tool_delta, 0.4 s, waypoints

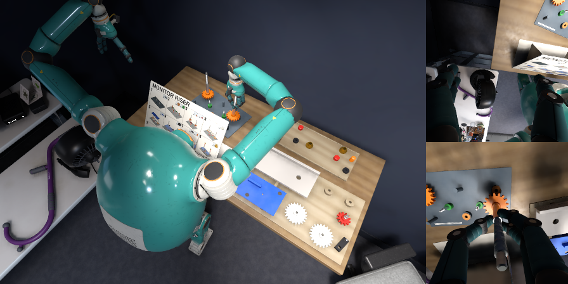R 77 890 776, 0 100 -1, 71 -1 -70, 3, tips 0 -13 145, 12 9 147, -12 5 146. L -430 660 869, 0 100 -1, 88 -1 -48, 126, tips 0 75 145, 12 -74 147, -12 -74 147. Base. Camera 1876, -2 84 54, 100 3 0

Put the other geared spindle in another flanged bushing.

R532500511495502502497t500514494i500484492m500493497 L500500500 B500500500
